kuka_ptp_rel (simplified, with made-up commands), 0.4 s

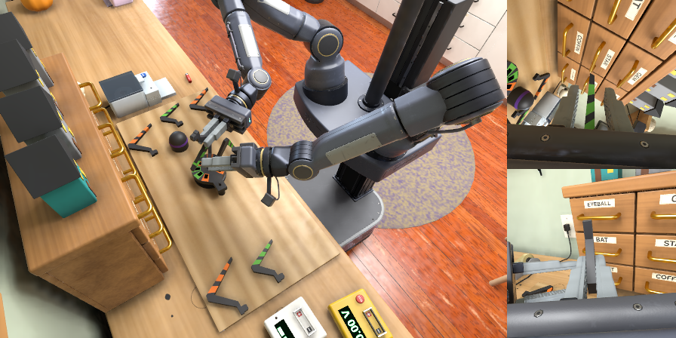R joints 23 53 58 114 7 -51 117, 605 17 240, 90 42 -4, 42 -91 -3, 9. L joints 7 32 15 107 129 26 122, 620 63 203, 75 -61 -25, 42 14 90, 30. Torso joints 513. Base. Camera 769 497 821, -31 -49 -82, -85 53 0

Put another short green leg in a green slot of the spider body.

R: PTP_REL {A1 5.97, A2 -3.31, A3 -1.46, A4 -4.55, A5 -9.13, A6 23.67, A7 -5.74}
R: GRIP(0.3)
L: PTP_REL {A1 2.81, A2 -4.01, A3 2.10, A4 -0.63, A5 -25.62, A6 -4.68, A7 2.90}
